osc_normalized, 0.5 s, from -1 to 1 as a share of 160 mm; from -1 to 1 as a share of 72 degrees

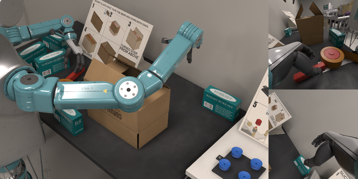R 660 -391 1150, 21 10 -97, 88 42 23, 63, tips 15 8 125, 21 85 125, 4 86 125. L 480 176 862, -53 -17 -83, -25 97 -4, 47, tips 15 -16 124, 21 -77 126, 4 -78 125. Base. Camera -342 -1139 1984, 53 56 -64, 73 -68 0

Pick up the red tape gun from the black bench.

[0.000, 0.000, 0.000, 0.000, 0.000, 0.000, -0.31, 0.000, 0.000, 0.000, 0.000, 0.000, 0.000, 0.000, 0.000, 0.000, -0.050, -0.024, -0.273, 0.004, -0.003, 0.000, 0.03, 0.000, 0.000, 0.000, 0.000, 0.000, 0.000, 0.000, 0.000, 0.000, 0.000, 0.000, 0.000]
